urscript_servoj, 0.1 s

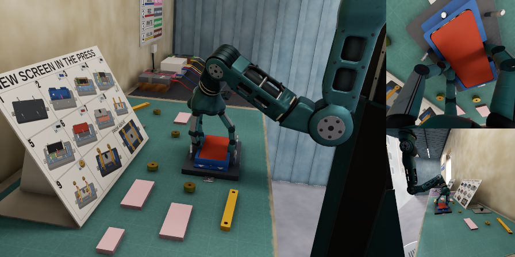R joints 40 -5 125 -29 -90 -137, 278 -232 40, 3 -1 -100, 0 100 -1, 48, tips 0 -10 153, 65 38 152, -10 6 153. Torso joints 733. Base. Camera 599 518 408, -34 -87 -37, -94 34 5
servoj([0.6906, -0.0918, 2.1743, -0.5115, -1.5678, -2.3837])
rq_move(173)
set_thumb([0.000, -0.010, 0.153])
set_index([0.065, 0.038, 0.152])
set_middle([-0.010, 0.006, 0.153])
set_torso([0.733])
set_base([0.000, 0.000, 0.0000])

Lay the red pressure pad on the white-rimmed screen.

servoj([0.6831, -0.0879, 2.1625, -0.5189, -1.5691, -2.3795])
rq_move(198)
set_index([0.058, 0.034, 0.153])
set_middle([-0.008, 0.005, 0.152])
set_base([0.000, 0.000, 0.0002])
